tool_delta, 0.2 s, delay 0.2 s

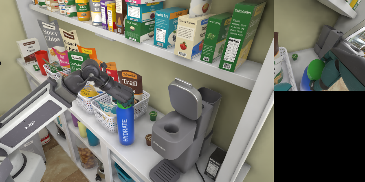R -47 509 683, 5 96 29, 98 0 -18, 36, tips 15 6 123, 14 80 123, 7 34 82, -8 30 74, -17 31 66. Camera 753, 0 55 84, 100 -1 0

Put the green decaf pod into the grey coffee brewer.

R478525478500500500484t503542489i505463493m500498493r500498494l501499493
